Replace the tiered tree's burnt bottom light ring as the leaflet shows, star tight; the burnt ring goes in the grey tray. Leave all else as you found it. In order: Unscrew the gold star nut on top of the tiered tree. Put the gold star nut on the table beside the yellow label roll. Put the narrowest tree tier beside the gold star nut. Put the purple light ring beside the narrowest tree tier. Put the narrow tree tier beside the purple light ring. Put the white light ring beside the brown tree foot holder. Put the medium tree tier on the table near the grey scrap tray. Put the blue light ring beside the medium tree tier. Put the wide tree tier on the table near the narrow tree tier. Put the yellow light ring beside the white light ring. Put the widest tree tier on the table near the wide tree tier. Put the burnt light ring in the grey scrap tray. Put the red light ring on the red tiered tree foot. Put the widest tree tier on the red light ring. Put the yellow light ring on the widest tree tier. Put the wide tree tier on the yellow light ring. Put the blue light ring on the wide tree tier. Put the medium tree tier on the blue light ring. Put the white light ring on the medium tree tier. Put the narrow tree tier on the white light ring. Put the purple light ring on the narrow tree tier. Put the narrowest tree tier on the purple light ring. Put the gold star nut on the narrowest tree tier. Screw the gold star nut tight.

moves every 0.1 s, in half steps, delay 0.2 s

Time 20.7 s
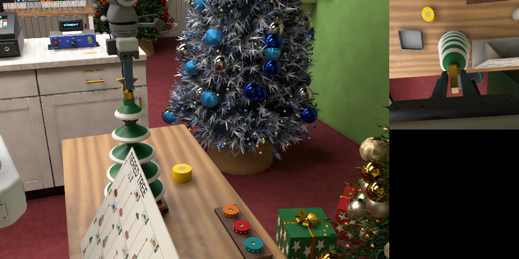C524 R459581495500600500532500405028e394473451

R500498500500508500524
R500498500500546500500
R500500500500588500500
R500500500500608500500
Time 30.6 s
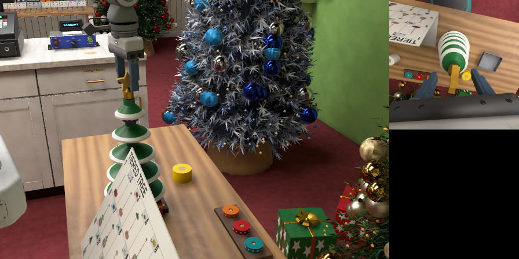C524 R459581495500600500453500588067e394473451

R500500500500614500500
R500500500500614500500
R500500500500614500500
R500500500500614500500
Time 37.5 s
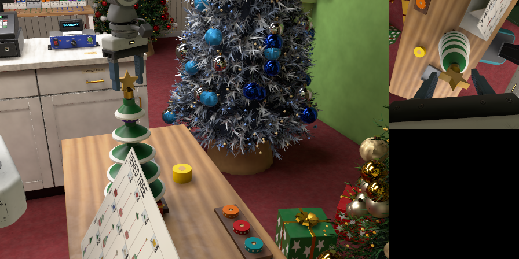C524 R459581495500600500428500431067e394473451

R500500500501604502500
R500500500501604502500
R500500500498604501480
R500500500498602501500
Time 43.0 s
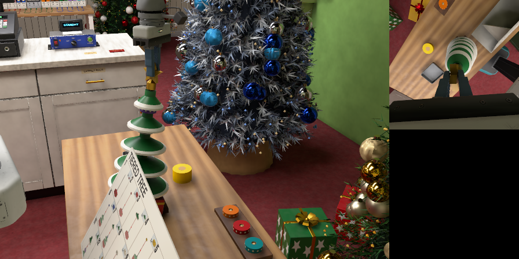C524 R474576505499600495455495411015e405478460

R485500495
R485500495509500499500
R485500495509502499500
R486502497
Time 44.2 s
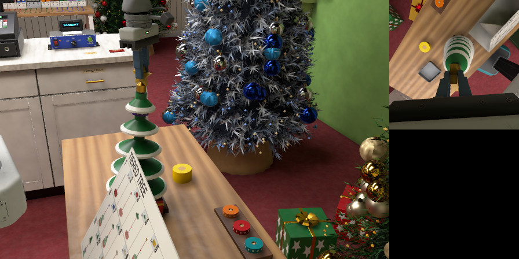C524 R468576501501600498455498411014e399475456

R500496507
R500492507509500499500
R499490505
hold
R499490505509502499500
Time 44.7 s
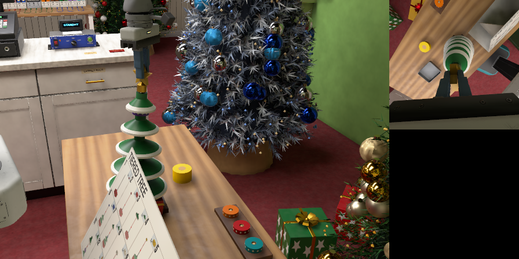C524 R468576501501600497455498411014e399475456

hold
hold
R500502504499500505500
R504504507496500509500
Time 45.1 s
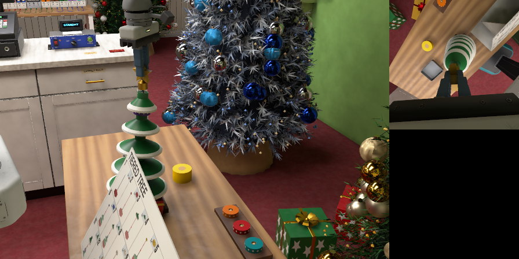C524 R468575501501600500455501411012e399475455

R505504509494500513500
R504504507494500510500
R503504505497500507500
R500506504498500504500
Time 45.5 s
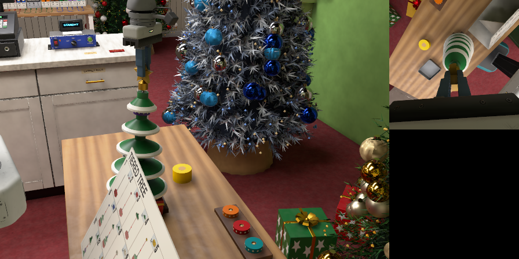C524 R468575502495600497455495411012e402476457

R500508504
R500508504500508500500
R502506503498544497500
R502506503496582493500
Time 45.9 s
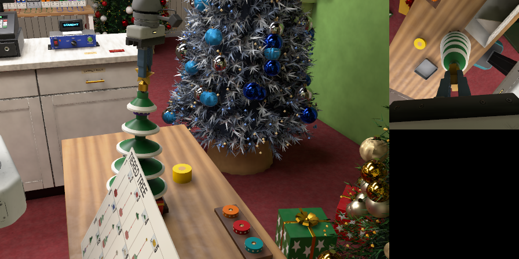C524 R469576502492599494455491411012e405477459

R502506503492602491500
R499506503492608491500
R503504505491610489500
R502504503491608489500
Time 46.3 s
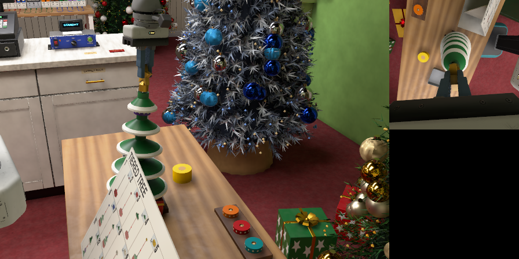C524 R469576502492599492419489442012e405477460

R502504503491608489500
R502504503490608487500
R502504503490608487500
R502504503488608488500
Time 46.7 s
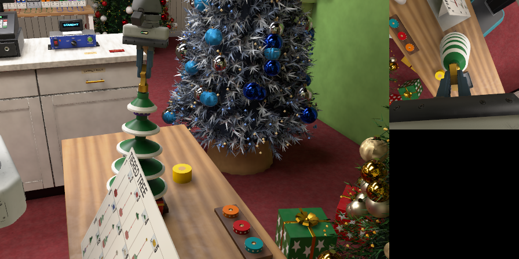C524 R469576502492599491402493516012e405478460

R504504502488608488500
R504504502488602488500
R503504501490566492500
R501504502494526494500
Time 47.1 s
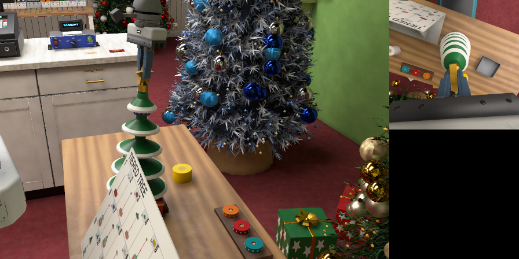C524 R469576502490599490448503586012e406478461

hold
R503504501
hold
R504500502498500497500
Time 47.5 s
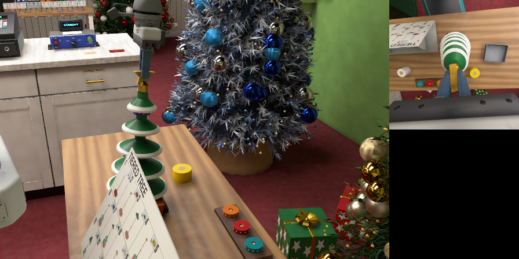C524 R468576502490599490467506594012e406478461

R504496502
R502492503
R501490502499500494500
hold
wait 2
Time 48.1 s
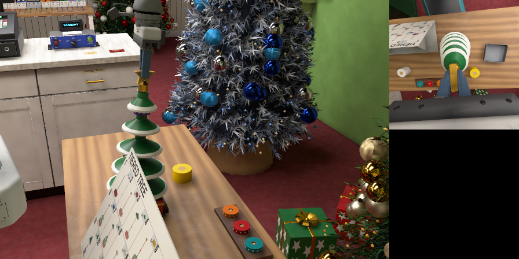C524 R468576502490599490467506594012e406478460

R503488501
R503486501497500495500
R501484502
R501482502
hold
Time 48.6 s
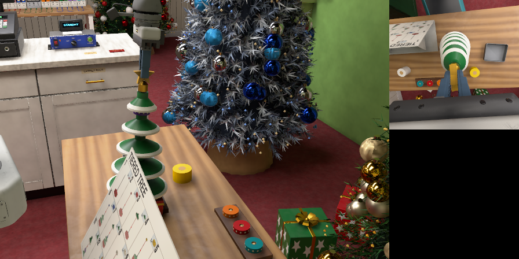C524 R468576503490599490467506594012e405478460

hold
R501482497
R500482496499498494500
R496482493500498493500
R496482493499500491500
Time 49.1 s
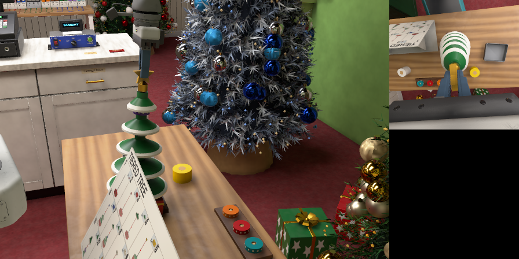C524 R468576503491599490467506594012e405478460

R496482493
R496468493499500494500
R496468493500498493500
R496474493
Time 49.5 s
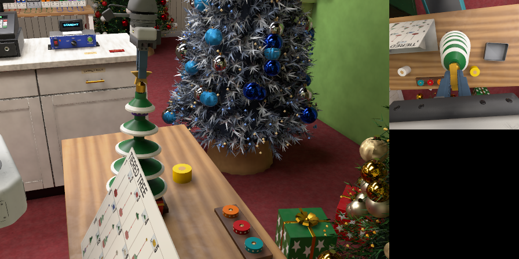C524 R467576502493599492468506594012e403477459

hold
hold
hold
R499484498
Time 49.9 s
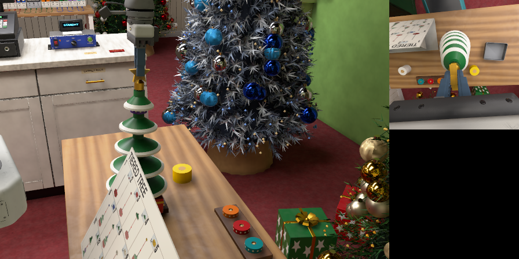C524 R466575501495600493467505594012e401476457

hold
R496484498498500497500
R495484499500500496500
R493484497502500496500
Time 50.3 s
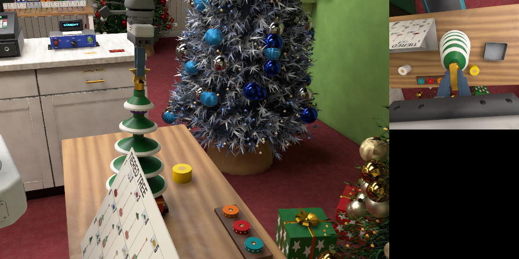C524 R466574501495600493467505594012e401475457

R493486497
R492486498501500497500
R490486499501500497500
R489484497500500496500
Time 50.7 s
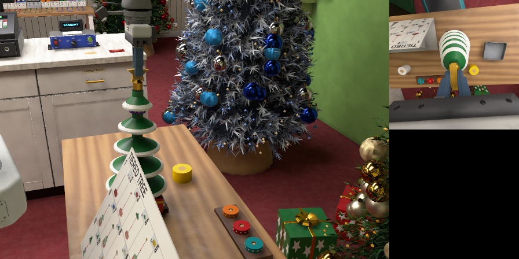C524 R465575500497600494467505594012e399475456

R491484496501500497500
R496484498501500497500
hold
hold
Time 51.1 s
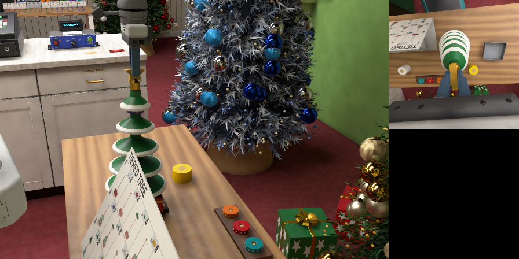C524 R463574500498600495467504594012e397474455

R498486497
R494486494501500497500
R492488491502500496500
R491488489502500496500
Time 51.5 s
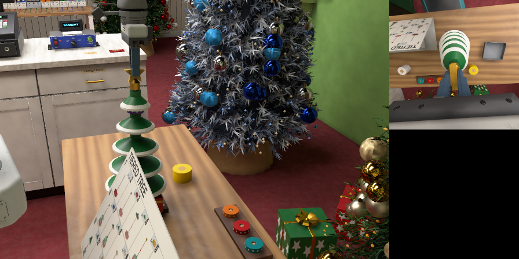C524 R463574500498600495467504594012e396474454

R491488489502500496500
R491488489502500496500
R491488489502500496500
R491488489502500496500
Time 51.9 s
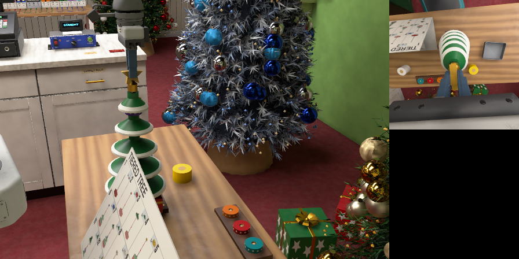C524 R461575498500600497467503595012e394473452

R491488489502500496500
R492488491501500495500
hold
R498486497
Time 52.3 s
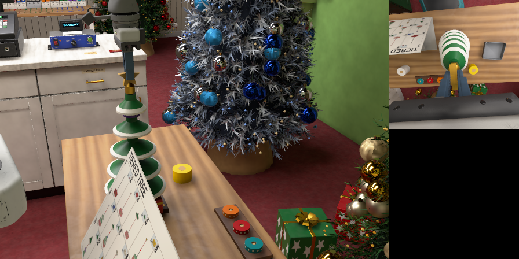C524 R460576496502600499467502595012e392472450

hold
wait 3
R496484498
hold
hold
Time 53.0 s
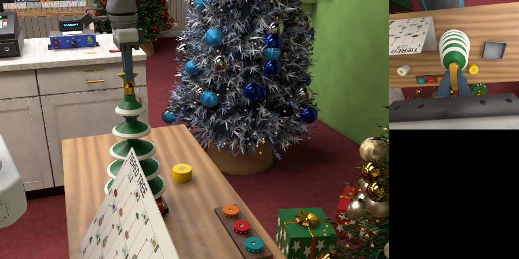C524 R459576496502600499467502595012e391472450

R499484498
hold
hold
R498488497
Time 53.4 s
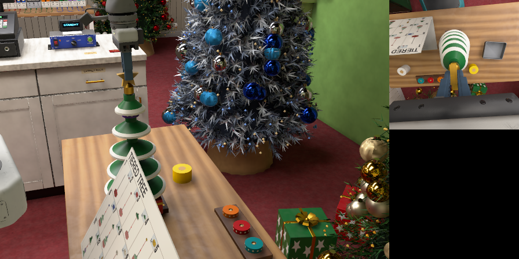C524 R459576496502600499467502595012e391472450

R499492494498500501500
R498494492
R498494492
R497492495497500502500
R497492495
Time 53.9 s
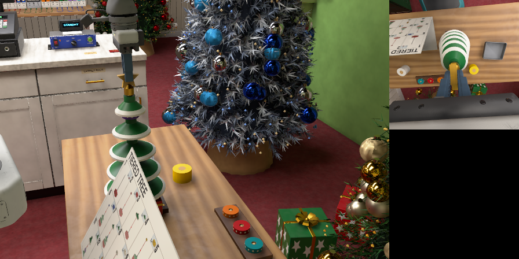C524 R459577495502600499467501595012e391472450

R498492497
R496492498
hold
hold
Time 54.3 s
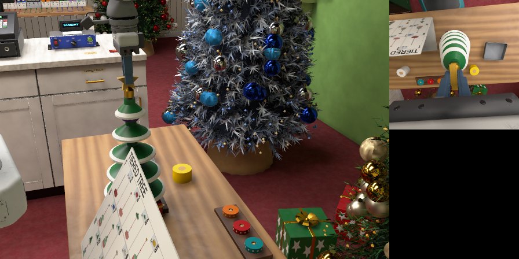C524 R459578495501600499468501595012e392472450

R498488497
hold
R498502497498500501517
hold
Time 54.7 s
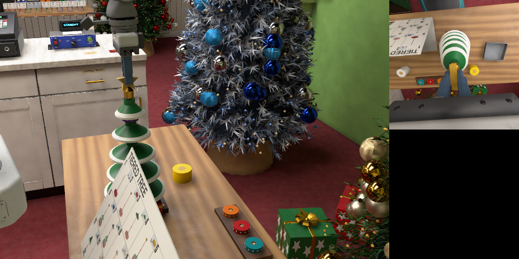C524 R459578495502600499468501595012e392472450

hold
hold
hold
hold
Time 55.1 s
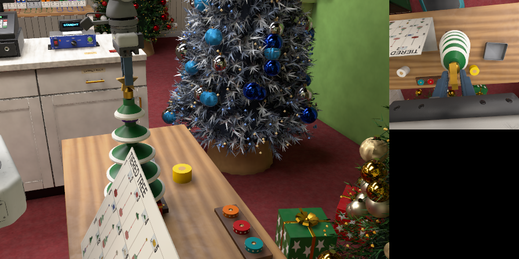C524 R459578495501600499468502595029e392472451

hold
hold
hold
hold
R500500500
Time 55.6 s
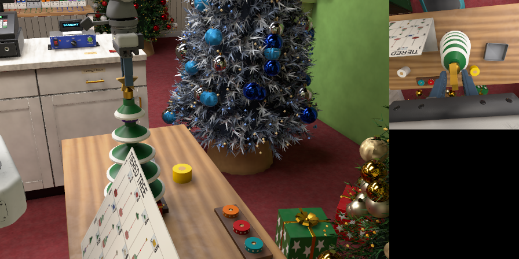C524 R459578494501600498468502595029e393472451

R501500502
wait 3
R499502498501500502500
R499506498503500501500
R499508498503500501500
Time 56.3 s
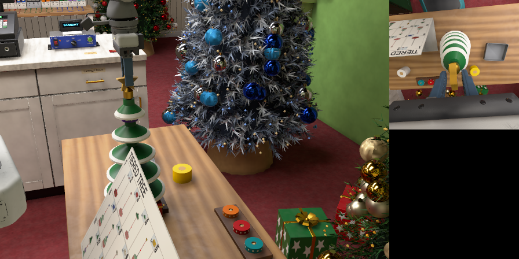C524 R459579495501600498468502595029e393473451

R500506500503502501500
R500504500
R500502500501500502500
hold
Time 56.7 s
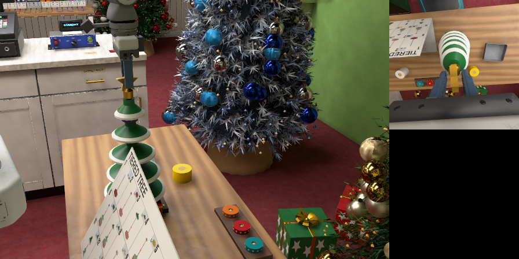C524 R459580494500600500468500595029e393473451

R500500500500500500471
hold
hold
hold
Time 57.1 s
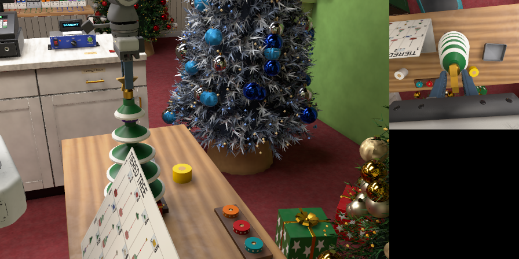C524 R459580494500600500468500595021e393473451

hold
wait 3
R500498500
R500496500500492500500
R500496500500456500500
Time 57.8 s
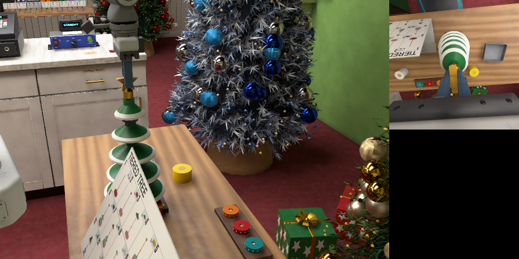C524 R459580495500600500468500595012e393473451

R500496500500418500500
R499496498500396500500
R499496498501392502500
R499498498501392502500
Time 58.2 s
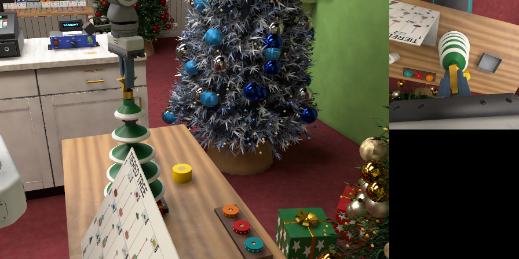C524 R459580495500600500427500568012e393473451

R499498498500392500500
R501498497500392500500
R501498497501392502500
R502498499501392502500
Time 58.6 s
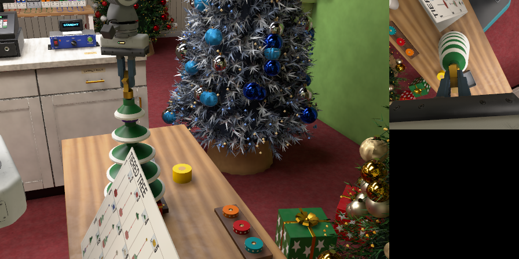C524 R459580495500600500400500497012e393473451

R502498499500392500500
R502498499500392500500
R502498499500392500500
R502498499500392500500
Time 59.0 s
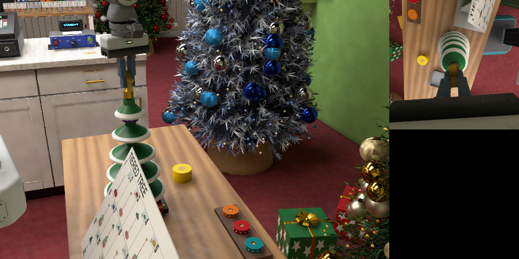C524 R459580495500600500424500435012e393473451

R502498499500390500500
R502500499502390499500
R502500499502400499500
R502500499500436500500
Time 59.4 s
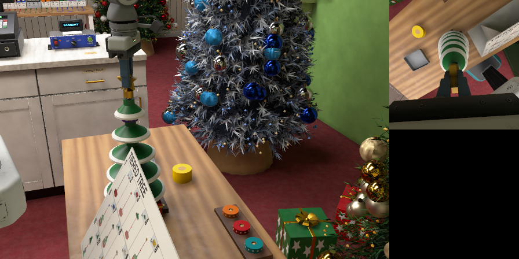C524 R459580494500600500502500400012e393473451

R503498501499474498500
hold
hold
R502496499
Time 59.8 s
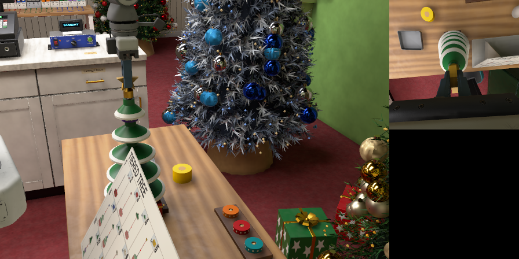C524 R459580494500600499531499405012e393473451

R500494500
R500490500
R500490500
R500490500
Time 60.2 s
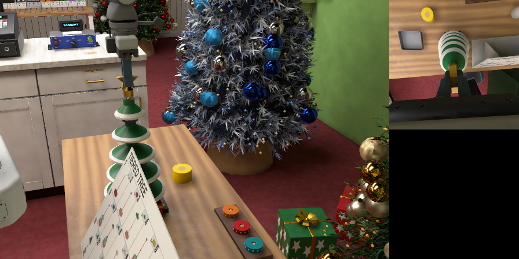C524 R459579494500600499531499405012e393473451

R500490500
hold
hold
hold
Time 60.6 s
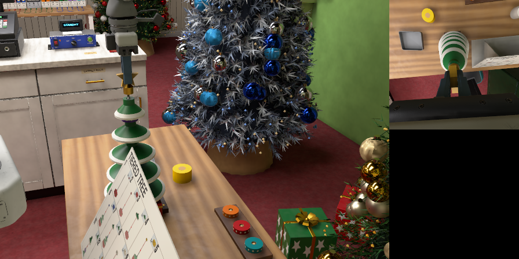C524 R459577494500600499530499405012e392472450

R502484499
R504468502
R519466516500506500500
R538476533501514502500
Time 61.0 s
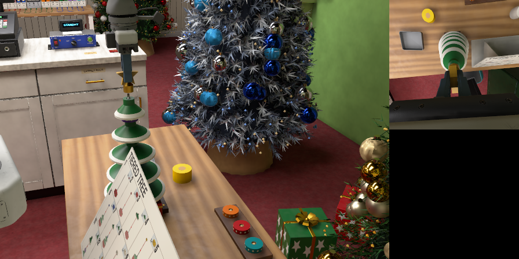C524 R459575494501600499530499405012e392472450

R560502550501520502500
R571528560500526500500
R569556561499526498500
R563576555500526500500
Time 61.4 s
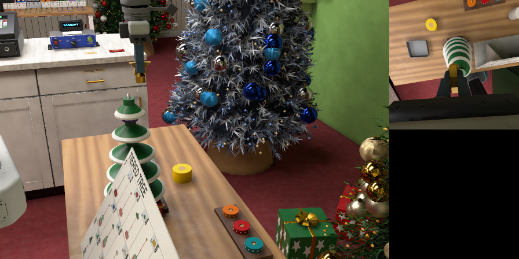C524 R470574503500600500517500401012e401476457

R557588548502524499500
R552594544502522499500
R548596541501522497500
R548596541501522497500
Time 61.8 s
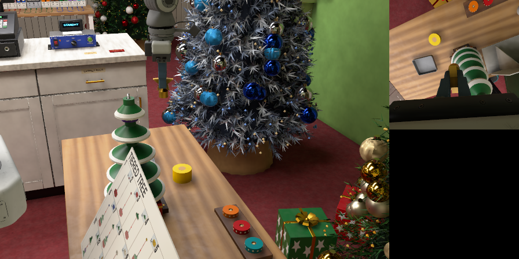C524 R482588513500600499502499400012e414483466

R548596541502522499500
R548598541500520500500
R548598541500520500500
R545598541502522499500
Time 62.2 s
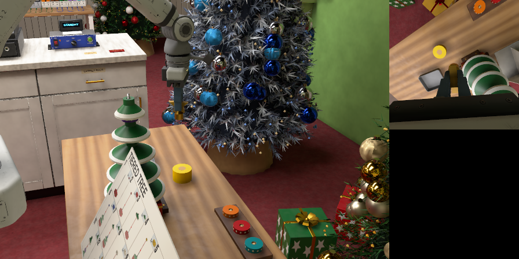C524 R493611522499600499484499401012e431499479

R545596541501522497500
R545596541501522497500
R545596541502520499500
R540596536502518499500
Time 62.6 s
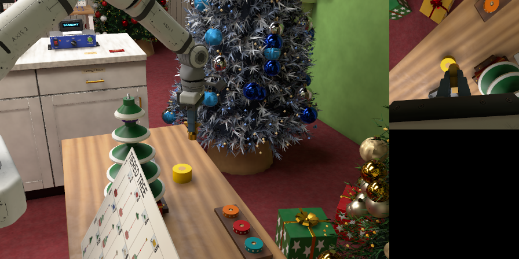C524 R502629529500600499471499404012e440512486

R537594531500516500500
R530594526500514500500
R520594518502510499500
R510590508501506497500
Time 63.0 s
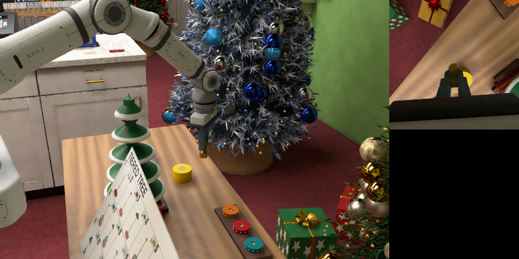C524 R511651537499600499458499409012e451538494

R504570502
R501548502
R500528500
R499518498
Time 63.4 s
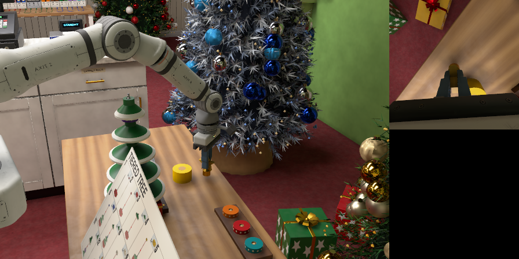C524 R513666538500600499456499410012e453551496

R500508500
hold
hold
R499504498
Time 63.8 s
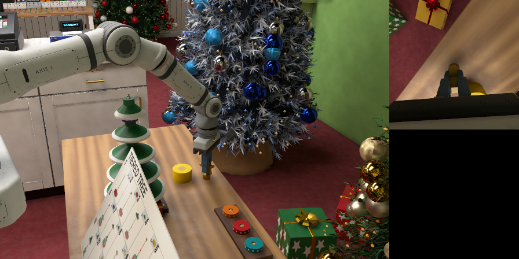C524 R513668538500600499456499410012e453553497

R499502498500500500510
hold
hold
hold
R500496500500500500526
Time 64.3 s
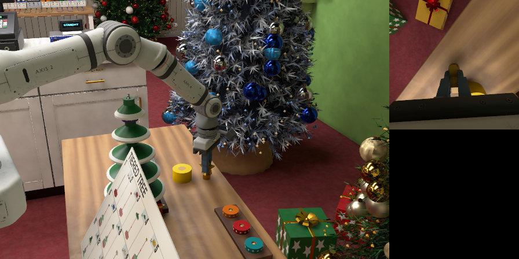C524 R513669538500600499456500410020e453552496

R500482500
R500466500
R500444500
R495430499
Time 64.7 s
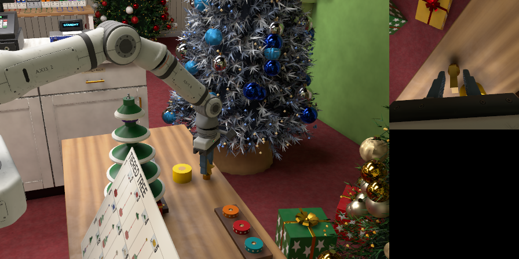C524 R513667538500600499456499410039e453552496

R480426493498500497500
R461430486496500489500
R443432478492500484500
R428430473490500480500
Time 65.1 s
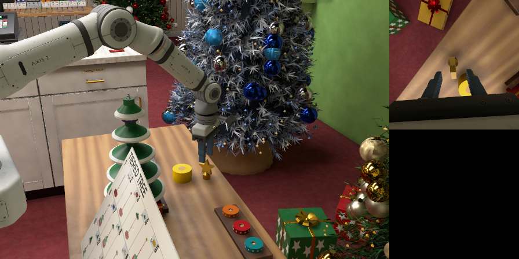C524 R511655538501600499456500410048e450540495

R423430472489500481500
R420428471488500479500
R420430471489500478500
R419430469489500478500
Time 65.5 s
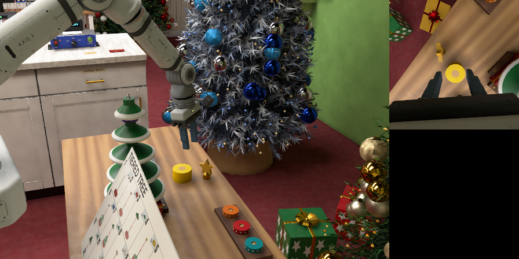C524 R497640533514599493456500410048e438518494

R419430469488500479500
R420430471488500479500
R420430471489500478500
R420428471489500478500
